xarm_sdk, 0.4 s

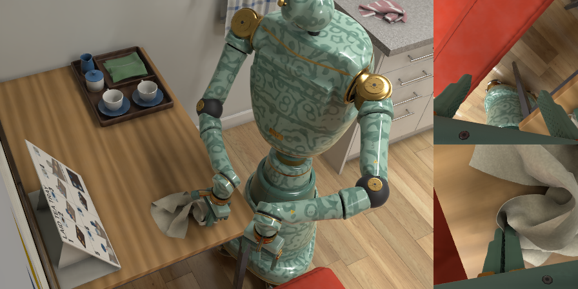R 468 -8 776, 22 -10 -97, -42 -91 0, 2. L 531 246 916, 1 -1 -100, 14 -99 1, 90. Base. Camera 1296 654 2301, -54 -42 -73, -67 74 6
right.set_servo_cartesian([468.2, -8.5, 775.5, -179.7, -14.2, -25.2])
right.set_gripper_position(15)
left.set_servo_cartesian([531.4, 245.8, 916.4, 179.6, -0.6, 8.2])
left.set_gripper_position(697)
base.move(0.0, 0.0, 0.0)

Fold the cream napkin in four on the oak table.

right.set_servo_cartesian([467.2, -10.5, 787.0, -179.9, -14.1, -25.2])
right.set_gripper_position(42)
left.set_servo_cartesian([531.7, 245.5, 916.5, 179.6, -0.6, 8.2])
